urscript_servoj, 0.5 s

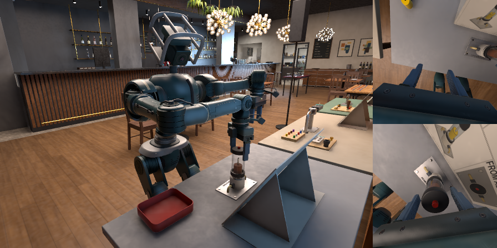R joints 89 17 -88 99 -91 92 -164, 415 -6 155, 1 0 -100, 91 -41 1, 76. L joints 97 65 -81 126 -78 101 -117, 349 247 233, 0 0 -100, -1 -100 0, 60. Torso joints 403. Base. Camera 812 -697 512, -68 68 -29, 71 70 -2
servoj([1.5460, 0.2947, -1.5284, 1.7276, -1.5965, 1.6070, -2.8556]) # right
rq_move(80) # right
servoj([1.6995, 1.1279, -1.4106, 2.2048, -1.3585, 1.7595, -2.0498]) # left
rq_move(115) # left
set_torso([0.403])
set_base([0.000, 0.000, 0.0000])

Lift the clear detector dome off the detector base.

servoj([1.5358, 0.2939, -1.5370, 1.7259, -1.6075, 1.5975, -2.8647]) # right
rq_move(149) # right
set_base([0.000, 0.000, 0.0001])
